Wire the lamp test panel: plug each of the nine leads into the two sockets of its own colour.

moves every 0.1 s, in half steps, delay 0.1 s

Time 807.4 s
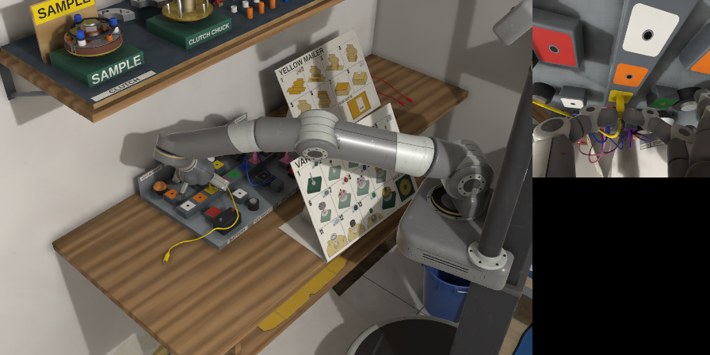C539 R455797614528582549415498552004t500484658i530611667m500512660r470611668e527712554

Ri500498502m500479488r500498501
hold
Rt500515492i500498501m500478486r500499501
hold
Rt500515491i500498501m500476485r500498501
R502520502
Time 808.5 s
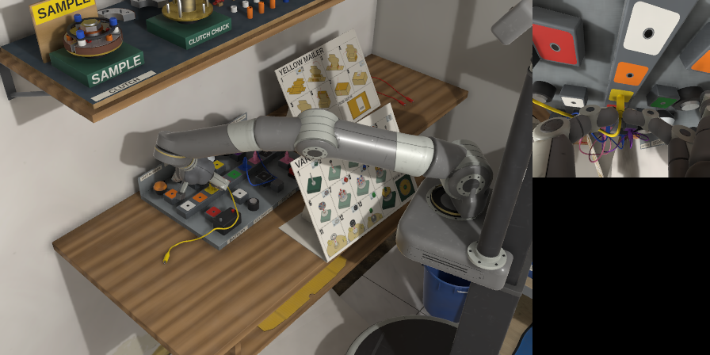C539 R455796614529582549414499552008t500483657i530621660m500514659r470622659e527712554

R494488490m500504501
R494480486496500500500t500498500
R496472482490500498500
R502462484480500496500
R508460490472500496500
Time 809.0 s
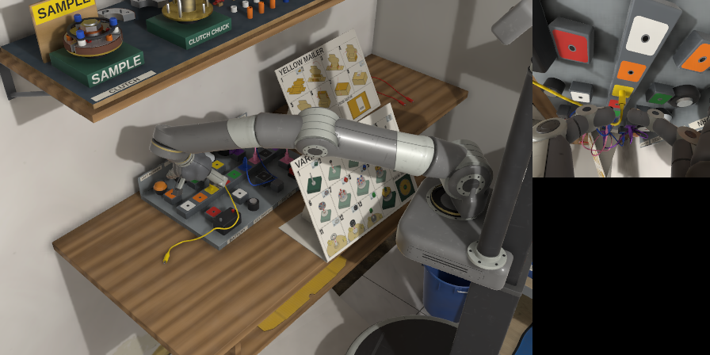C539 R454791610530584545414503552016t500479658i530625657m500519660r470624657e527711555

R512456496468500496500
R514456498466500494500
R514452498466502494500
R512450500470502494500
R510444502478502496500
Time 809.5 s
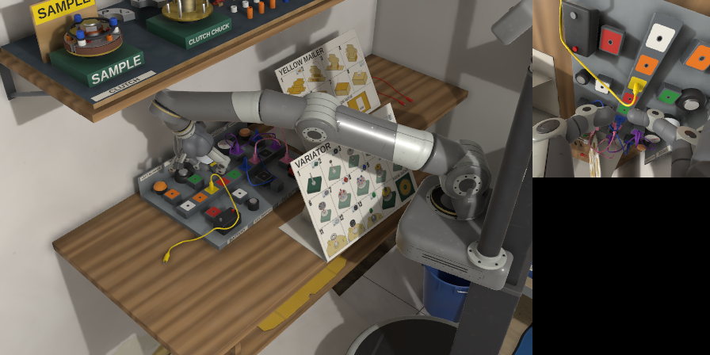C539 R458777608534593516415523547016t500479658i530625657m500518660r470625657e529709569

R506442500486502498500
R504446500
R502456502
R502476500500500498500
R502494500
